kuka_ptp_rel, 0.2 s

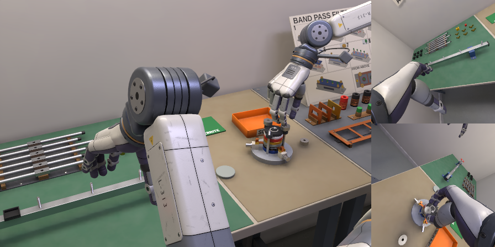R joints 123 43 -128 107 -41 42 131, 484 -107 117, -1 0 -100, 8 100 0, 29, tips 16 25 124, 24 69 125, 6 69 125, -10 40 66, -22 39 59. L joints 21 78 18 116 80 -97 21, 438 446 242, 0 0 -100, -100 0 0, 96, tips 15 12 123, 21 -106 124, 4 -106 125, -13 -107 122, -28 -104 102. Torso joints 633. Base. Camera -7 771 665, 61 -62 -50, -72 -70 -1

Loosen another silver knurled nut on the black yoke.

R: PTP_REL {A1 -0.41, A2 0.18, A3 0.33, A4 0.30, A5 -0.87, A6 -0.40, A7 0.89}
L: PTP_REL {A1 -0.02, A2 -0.05, A3 0.29, A4 0.05, A5 0.06, A6 -0.21, A7 -0.02}
